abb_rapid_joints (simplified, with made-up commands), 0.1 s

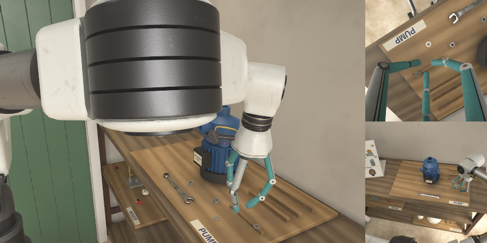R joints 116 60 -117 115 101 -72 18, 541 -274 69, -1 14 -99, 85 53 7, 28, tips 0 -21 199, 17 10 199, -17 10 199. Torso joints 302. Camera 176 -742 460, 40 86 -31, 91 -42 1
MoveAbsJ [115.8,60.3,-117.0,115.3,101.4,-72.3,18.2], v10, fine, tool0;
g_MoveTo 27.6;
Set_thumb [0.0,-20.5,199.4];
Set_index [17.3,10.4,199.2];
Set_middle [-17.1,10.3,199.2];
Set_torso [302.0];

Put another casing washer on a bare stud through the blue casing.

MoveAbsJ [116.6,57.6,-118.5,111.9,99.3,-75.2,37.9], v150, fine, tool0;
g_MoveTo 27.7;
Set_thumb [0.0,-20.1,199.6];
Set_index [17.5,10.6,199.3];
Set_middle [-17.3,10.6,199.3];
